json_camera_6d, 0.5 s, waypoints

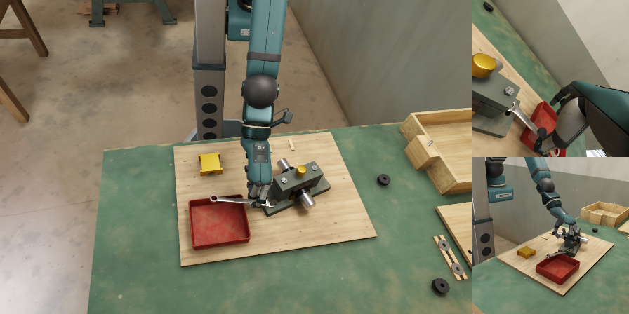R 37 80 701, -22 64 73, 15 76 -63, 36, tips 16 13 112, 15 85 121, 6 43 75. Base. Camera 725, 7 -57 -82
{"arm": {"position": [0.037, 0.080, 0.701], "rotation": [0.966, 0.029, 0.258, 0.145, 0.764, -0.629], "gripper": 0.036, "thumb": [0.016, 0.013, 0.112], "index": [0.015, 0.085, 0.121], "middle": [0.006, 0.043, 0.075]}, "base": [0.000, 0.000, 0.000]}

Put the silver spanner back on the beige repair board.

{"arm": {"position": [0.025, 0.098, 0.724], "rotation": [0.984, 0.055, 0.170, 0.060, 0.795, -0.604], "gripper": 0.019, "thumb": [0.017, 0.023, 0.107], "index": [0.017, 0.071, 0.108], "middle": [0.006, 0.043, 0.075]}, "base": [0.000, 0.000, 0.000]}
